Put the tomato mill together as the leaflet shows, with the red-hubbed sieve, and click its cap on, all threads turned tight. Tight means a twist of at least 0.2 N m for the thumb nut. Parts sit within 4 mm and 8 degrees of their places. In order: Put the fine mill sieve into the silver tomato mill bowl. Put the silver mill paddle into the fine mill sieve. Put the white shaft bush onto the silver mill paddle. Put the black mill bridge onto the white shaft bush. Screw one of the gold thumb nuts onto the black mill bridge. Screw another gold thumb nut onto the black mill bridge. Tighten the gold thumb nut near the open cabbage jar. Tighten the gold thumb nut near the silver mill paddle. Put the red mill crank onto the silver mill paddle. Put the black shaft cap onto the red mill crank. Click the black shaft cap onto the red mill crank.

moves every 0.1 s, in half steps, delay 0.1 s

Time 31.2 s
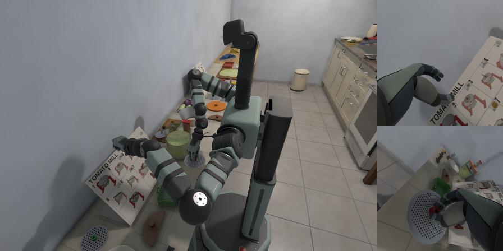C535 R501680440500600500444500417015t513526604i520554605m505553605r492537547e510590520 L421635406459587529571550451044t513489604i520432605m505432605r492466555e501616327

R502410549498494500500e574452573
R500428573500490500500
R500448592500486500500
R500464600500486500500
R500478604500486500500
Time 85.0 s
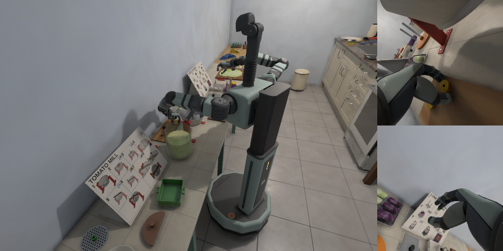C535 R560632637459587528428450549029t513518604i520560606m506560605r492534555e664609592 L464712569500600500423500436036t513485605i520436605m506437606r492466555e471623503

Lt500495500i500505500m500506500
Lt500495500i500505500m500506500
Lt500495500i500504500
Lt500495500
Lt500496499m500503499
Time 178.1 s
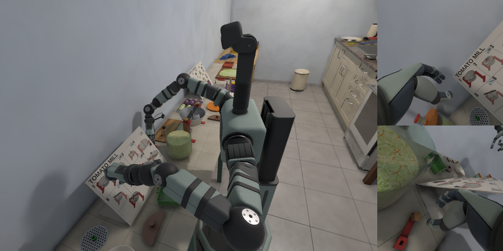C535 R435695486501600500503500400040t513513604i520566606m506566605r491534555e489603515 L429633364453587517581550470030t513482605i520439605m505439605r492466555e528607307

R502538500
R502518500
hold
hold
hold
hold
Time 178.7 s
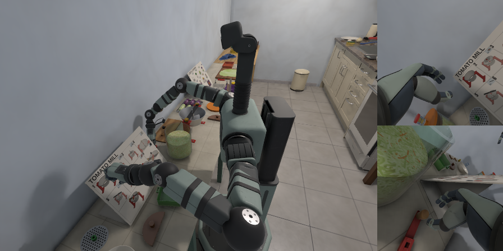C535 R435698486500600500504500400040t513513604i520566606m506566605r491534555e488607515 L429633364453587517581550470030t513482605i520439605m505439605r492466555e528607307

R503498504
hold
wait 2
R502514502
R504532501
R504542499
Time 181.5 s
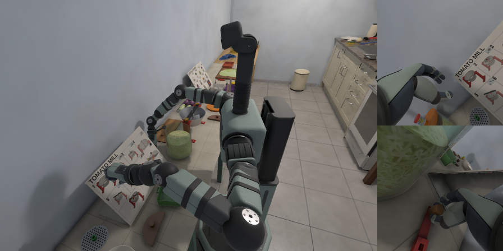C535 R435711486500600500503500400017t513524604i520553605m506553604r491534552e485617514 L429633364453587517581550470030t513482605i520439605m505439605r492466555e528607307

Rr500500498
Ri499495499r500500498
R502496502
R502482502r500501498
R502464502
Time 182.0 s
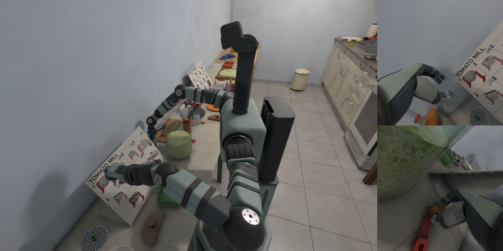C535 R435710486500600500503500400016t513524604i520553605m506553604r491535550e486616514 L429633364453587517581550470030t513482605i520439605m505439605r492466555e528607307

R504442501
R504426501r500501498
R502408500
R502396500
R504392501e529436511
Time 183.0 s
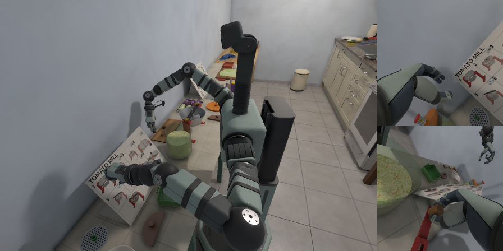C535 R442663491499600500511500401016t513524604i520553605m506553604r491536547e501583519 L429633364453587517581550470030t513482605i520439605m505439605r492466555e528607307

R581462557500472498500t501509498i499494498m499497499
R585476560500470498500t501510498i499493498m499496499
R588488564500470500500t501512497
R590494564500470500500i499492498m500496499
R590498562502470498500t501512497
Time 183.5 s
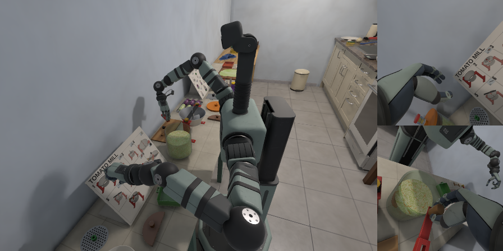C535 R464657507499600499536500407014t512526604i520553605m505552604r491536547e514573521 L429633365453587517581550470030t513482605i520439605m505439605r492466555e528607307

R590500562502470498500
R588502562500470500500
R588504562500470500500
R588504562502470500500e500480461
R590502564502468500500
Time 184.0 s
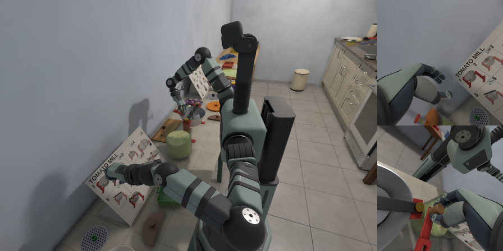C535 R490657525499600500563500422014t512526604i520553606m505552604r491536547e518566514 L429633365453587517581550470030t513482605i520439605m505439605r492466555e528607307

R590502564502468500500
R588502562502470498500
R581502559500472498500e437526451
R574504553500474500500e427544460
R550510537502482500500t502509498e436548474
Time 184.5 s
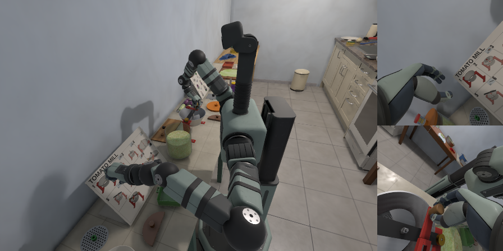C535 R510658539500600499579500439014t512526604i520553606m505552604r491536547e506569501 L429632364453587517581550470030t513482605i520439605m505439605r492466555e528607307

R529514521502490500500t501507498i499493498m500497499e453542489
R514510509e475526499
Ri499494498m500498499
hold
hold
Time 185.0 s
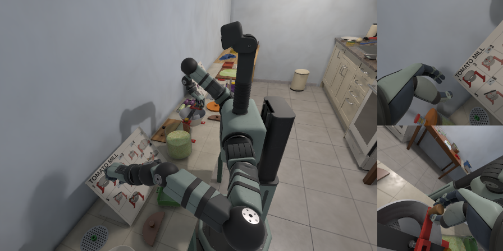C535 R514660541500600500582500443014t512525604i520552605m505552604r491536547e499575499 L429632365453587517581550470030t513482605i520439605m505439605r492466555e528607307

hold
hold
R502500500
hold
R502500500
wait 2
R502504502501502496500
R505506503503506493500t502509498
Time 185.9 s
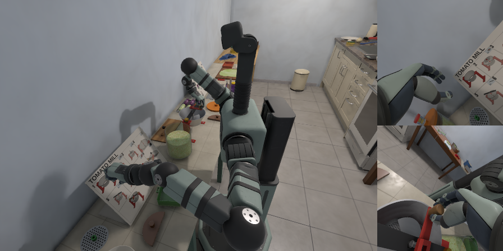C535 R513660541501600501582499442014t512525604i520552605m505552604r491536547e499575499 L429632364453587517581550470030t513482605i520439605m505439605r492466555e528607307

R505508503503506493500
R502510502501504496500
R500508502
hold
R502500500
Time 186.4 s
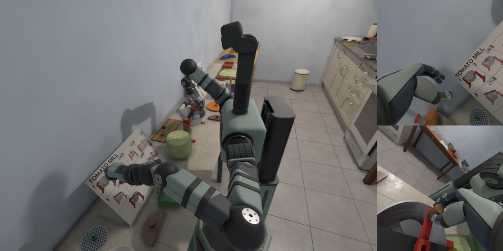C535 R513662542505600502580497440014t512525604i520552605m505552604r491536547e498577501 L429633365453587517581550470030t513482605i520439605m505439605r492466555e528607307

R504500497
R506502499
R506502501
R502506502
R500510502
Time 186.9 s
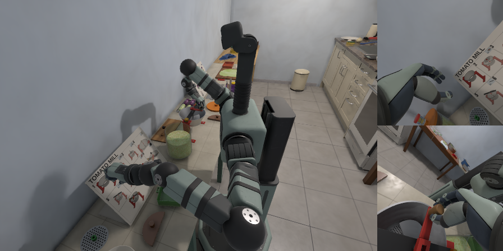C535 R514663542505600502580497440014t512525604i520552605m505552604r491536547e498577501 L429632365453587517581550470030t513482605i520439605m505439605r492466555e528607307

R500508502
R500504502
hold
R502500498
R504500497
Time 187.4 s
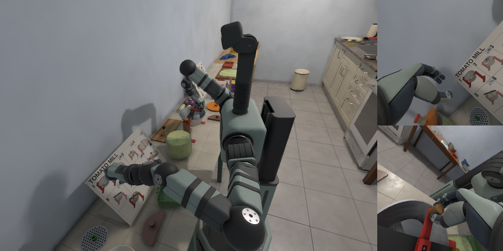C535 R514664542505600502580497440014t512525604i520552605m505552604r491536547e497578501 L429633365453587517581550470030t513482605i520439605m505439605r492466555e528607307

R506502501
R504504501
R500508502
R500510502
R502510502
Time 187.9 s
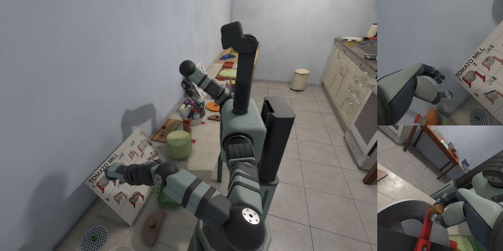C535 R514666542505600502580497440014t512525604i520552605m505552604r491536547e496579501 L429633365453587517581550470030t513482605i520439605m505439605r492466555e528607307

R502506500
hold
hold
Rt502506499i499495499m500499500
Rt501502500i500498500
Rt500499500i500501500m500501500
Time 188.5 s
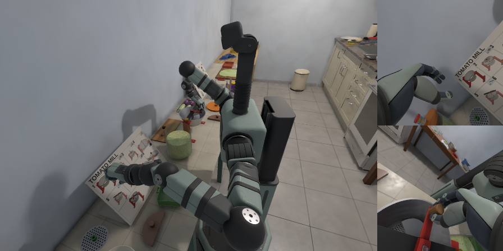C535 R514667542505600502580497440016t512524605i521553606m505552605r491536547e496580502 L429633365453587517581550470030t513482605i520439605m505439605r492466555e528607307

hold
Ri500501500m500501500
Rt500499500i500501500m500501500
Rt500497500i500503500m500503500
Rt500494500i500507499m500506500r500499502
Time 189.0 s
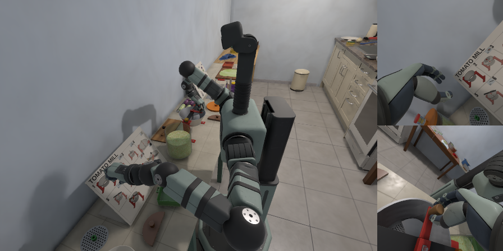C535 R514667542505600502580497440019t512523604i521555606m505554605r491536547e496580502 L429633365453587517581550470030t513482605i520439605m505439605r492466555e528607307

Ri499506500m500506501r500499504
Rt500497500r500499504
Rr500499505
Rm500501500r500499504
Rr500499504
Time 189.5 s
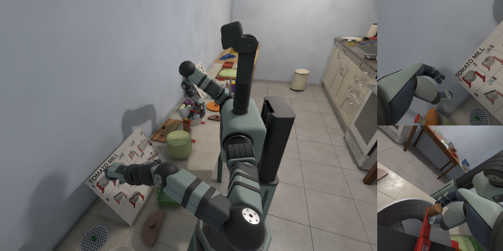C535 R514667542505600502580497440030t512518604i520561606m505560606r491534553e496580502 L429633365453587517581550470030t513482605i520439605m505439605r492466555e528607307

hold
hold
R502484502
R502464502500502500500t501499500i500501500m500502500
R494444501500508500500t501497500i500503500m500503500
R484436503498518498500m500503500
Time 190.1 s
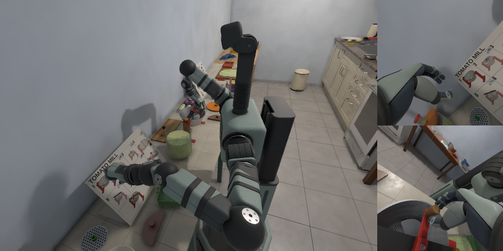C535 R513660542505600502578497438032t513517604i520562606m505562605r491534555e500575501 L429633364453587517581550470030t513482605i520439605m505439605r492466555e528607307

R467456509495536497500t500498500
R452484516493552495500
R442506518491560496500
R438516516491564496500
R439520512491564498500
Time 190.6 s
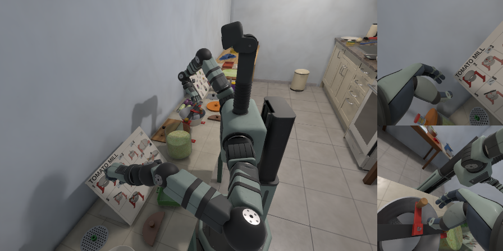C535 R501655544507600494548491413036t513515604i520564606m505564605r491534555e526573531 L429632365453587517581550470030t513482605i520439605m505439605r492466555e528607307

R441520512491562498500
R441520510492564500500
R441520512492564502500
R441520512496562503500
R441520512498562502500
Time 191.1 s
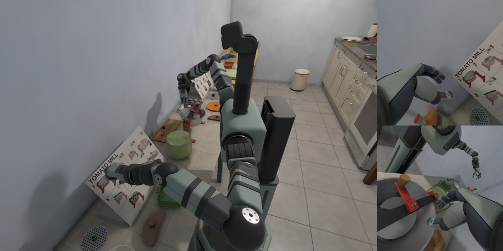C535 R483662548501599483485483403036t513515604i520564606m505564605r491534555e537587546 L429632365453587517581550470030t513482605i520439605m505439605r492466555e528607307

R443518509500562502500
R443518509500562502500
R441518510502562502500
R441520510504562499500e504500501
R441518510507562496500e498496498
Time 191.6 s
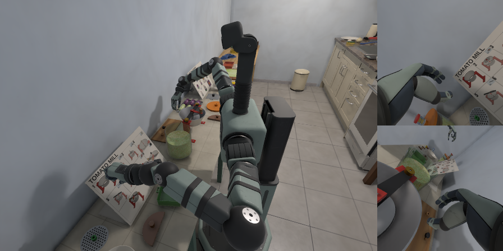C535 R468667551492599486438484423036t513515604i520564606m505564605r491534555e540589548 L429632365453587517581550470030t513482605i520439605m505439605r492466555e528607307

R440518508507562495500e486494493
R440520508507562495500
R438524508507562493500
R439534510504562491500
R439548510504560491500
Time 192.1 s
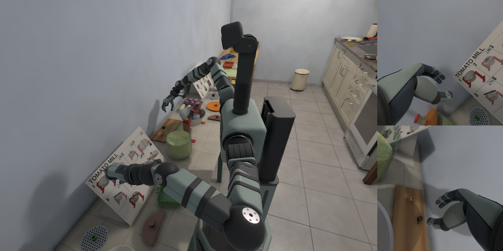C535 R449674554495600497403494474036t513515604i520564606m505564605r491534555e532588545 L429632365453587517581550470030t513482605i520439605m505439605r492466555e528607307

R445570511504556491500
R453590509503546493500
R473592505502530498500
R490582502500514500500
R498558500500504500500
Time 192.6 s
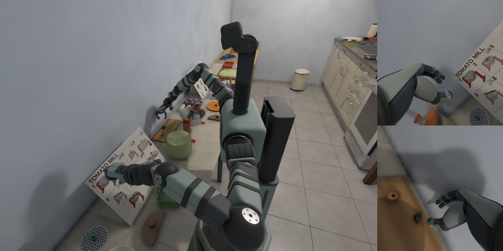C535 R439696556500600500400500509036t513515604i520564606m505564605r491534555e515600543 L429633365453587517581550470030t513482605i520439605m505439605r492466555e528607307

R502538502
R502518500
hold
hold
hold
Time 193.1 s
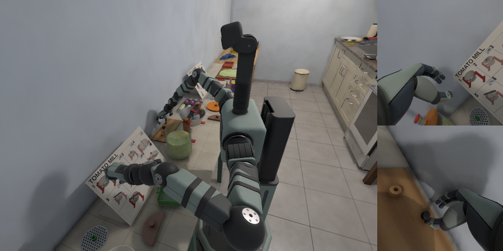C535 R439702556500600500400500509036t513515604i520564606m505564605r491534555e513603542 L429632365453587517581550470030t513482605i520439605m505439605r492466555e528607307

hold
hold
hold
R502496500
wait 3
R504512499
R506526501
R505532503
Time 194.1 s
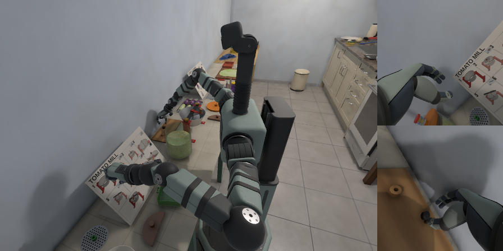C535 R440703556500600500400500509036t513515604i520564606m505564605r491534555e512605543 L429632365453587517581550470030t513482605i520439605m505439605r492466555e528607307

R502530502
R502526500
R504520499
R502512500
R502508500
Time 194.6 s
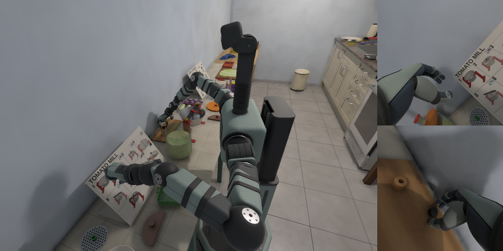C535 R440711557500600500400500509036t513515604i520564606m505564605r491534555e510610543 L429632365453587517581550470030t513482605i520439605m505439605r492466555e528607307

hold
hold
Rt500502500i500497500m500498500
Rt500506500i500493500m500494500
Rt500509500i500490500m500491500
Ri500493500m500495500
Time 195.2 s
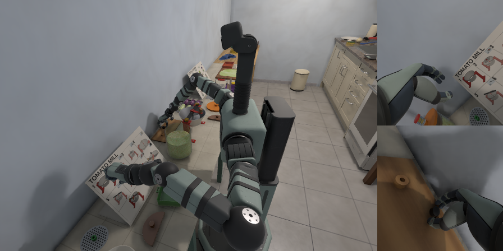C535 R440711557500600500400500509029t513518604i520560606m505560605r491534555e510610542 L429632365453587517581550470030t513482605i520439605m505439605r492466555e528607307

Rt500504500i500494500m500494500
Rt500503500
Rt500501499i500497499m500499499
Rt500505498i499496498m500499498r500500499
Rt501508497i499495498m500498498r500500497
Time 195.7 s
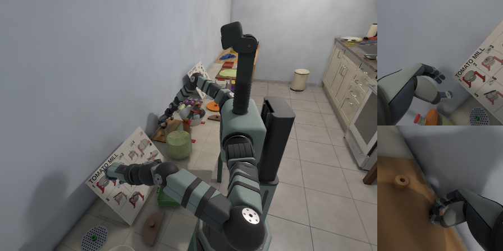C535 R440711557500600500400500509018t513523604i520553605m505554605r491534555e510610542 L429632365453587517581550470030t513482605i520439605m505439605r492466555e528607307

Rt501508498m500497499
hold
Rr500500498
Rr500500498
Rr500500498
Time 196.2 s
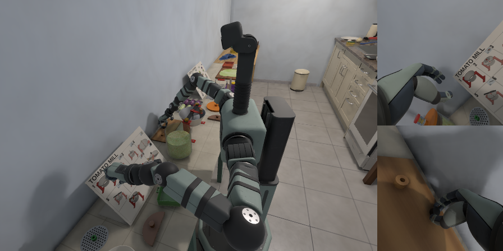C535 R440711557500600500400500509016t513524604i520553605m505553604r491534551e510610543 L429632365453587517581550470030t513482605i520439605m505439605r492466555e528607307

Rt501508498m500497499r500500498
R502496500i499495499r500501498
R502482500r500501498
R502466500r500501498
R502444500
R504426499e527454505
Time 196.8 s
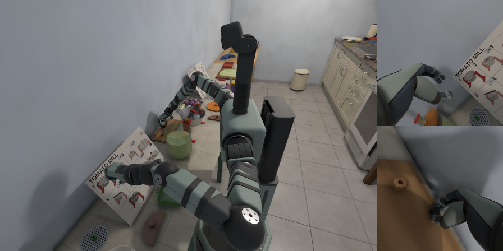C535 R440705557500600500400500510016t513524604i520553606m505553604r491535548e512605543 L429632365453587517581550470030t513482605i520439605m505439605r492466555e528607307

R511408496500498500500r500501499
R522402496500496500500
R540404494500490500500
R557412491500486500500
R575424487500482500500
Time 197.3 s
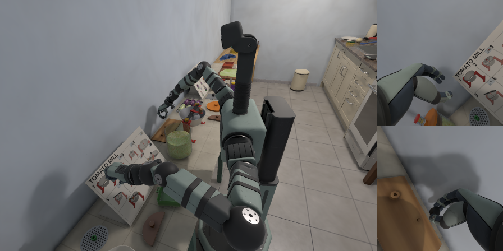C535 R447681555500600500400500503016t513524604i520553606m505553604r491536547e527588544 L429633365453587517581550470030t513482605i520439605m505439605r492466555e528607307

R583436486500478500500
R591446484500476500500e569444480
R593454484500474498500e542428453
R597460485500474498500e511422433
R599462484500476500500e496430427
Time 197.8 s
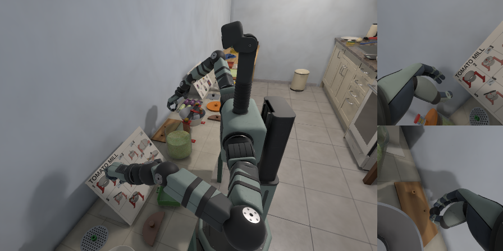C535 R469668552500600500401500483016t513524604i520553606m505553604r491536547e543571535 L429632365453587517581550470030t513482605i520439605m505439605r492466555e528607307

R599462484500476500500e495444432
R599464484500474500500e495458444
R595474485500476498500e494472458
R583488488500478498500e487486474
R553508491e474502493
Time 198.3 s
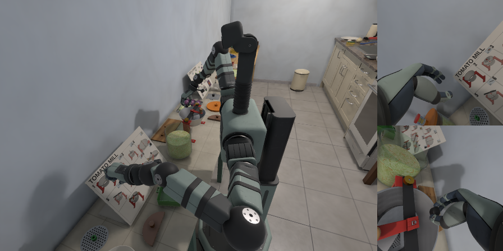C535 R494659547500600500407500462016t513524604i520553606m505553604r491536547e541561521 L429632365453587517581550470030t513482605i520439605m505439605r492466555e528607307

R524522497500494500500e465512507
R506520501e475512509
hold
hold
hold
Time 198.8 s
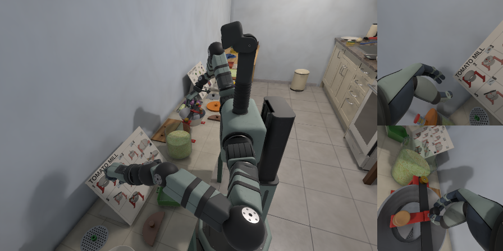C535 R499662547500600500409500458016t513524604i520553606m505553604r491536547e537562522 L429633365453587517581550470030t513482605i520439605m505439605r492466555e528607307

R503508504
R502518508e480514514
R502520508e472518514
R501516504e477514509
R502508500
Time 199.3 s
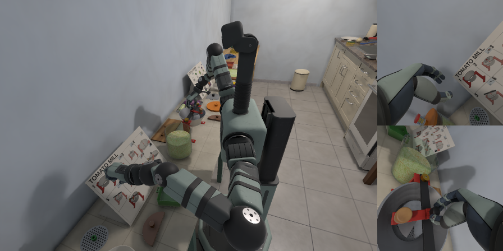C535 R499665548500600500409500458016t513524604i520553606m505553604r491536547e533565525 L429633365453587517581550470030t513482605i520439605m505439605r492466555e528607307

R504502499500500500500
hold
hold
hold
hold
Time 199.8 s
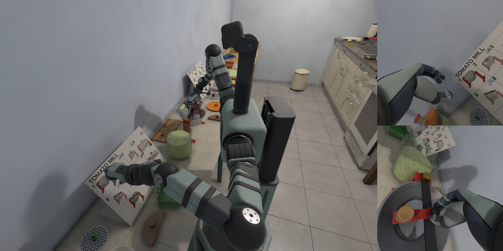C535 R499666548500600500409500458016t513524604i520553606m505553604r491536547e532565525 L429632365453587517581550470030t513482605i520439605m505439605r492466555e528607307

hold
R502500500
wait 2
Rt501504499i500497499m500498499
Rt501500500i500500501m500499500
Rt500499500i500501500m500501500
hold
Rt500499500i500501499m500502500
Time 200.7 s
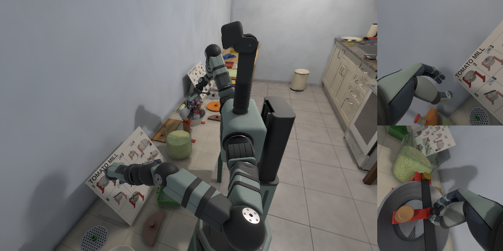C535 R499666548500600500409500458018t513523604i520554606m505554604r491536547e532565525 L429632365453587517581550470030t513482605i520439605m505439605r492466555e528607307

Rt500499500i500502500m500502500
Rt500496500i500505500m500504500
hold
Ri500505499m500503500r500499504
Ri500502500m500502501
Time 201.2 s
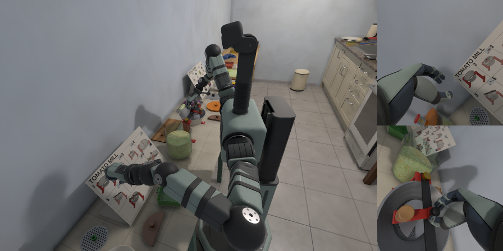C535 R499666548500600500409500458026t513520604i520559606m505558604r491536547e532566525 L429632365453587517581550470030t513482605i520439605m505439605r492466555e528607307

Rm500502501r500499504
Rr500499505
Rt500500501
hold
Rr500500502
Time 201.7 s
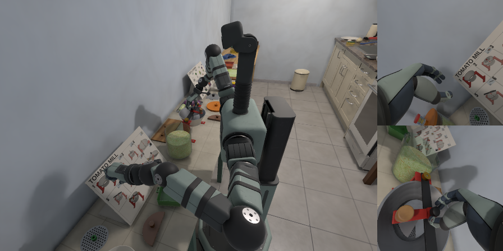C535 R499666548500600500409500458029t513519604i520560606m505560605r491534554e532566525 L429632365453587517581550470030t513482605i520439605m505439605r492466555e528607307

R502494500
R502486500e492498491
R502482500t500504500i500495500m500496500e487496488
R500482502t500506500i500494500m500495500e487498488
R500486502i500494500m500495500e490498492
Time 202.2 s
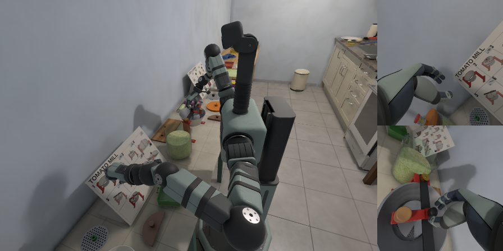C535 R499663548500600500409500458023t513522605i520557606m505557605r491534556e531565523 L429632365453587517581550470030t513482605i520439605m505439605r492466555e528607307

Rt500505500i500495500m500495500
Rt501512497i499493498m500494498r500500499
Rt500501500i500498500m500499500r501500500
Rt500502500i500496500m500497500
Rt499501501i501497501m500497501
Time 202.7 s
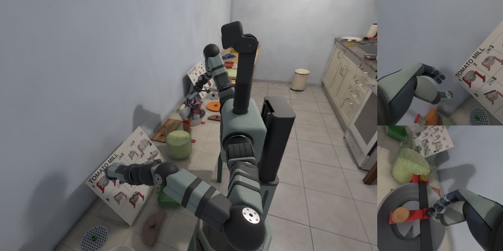C535 R499662548500600500409500458010t513529604i520550605m505552605r492534555e530565522 L429632365453587517581550470030t513482605i520439605m505439605r492466555e528607307

Rm500495500
R502498500t500508497i499495498m500496498r499500500
Rt503523490i497488495m499489495r499500498
R502500500t500503499i500498499m500499499r499500500
R502508500t501510496i499495498m500495498r500500499
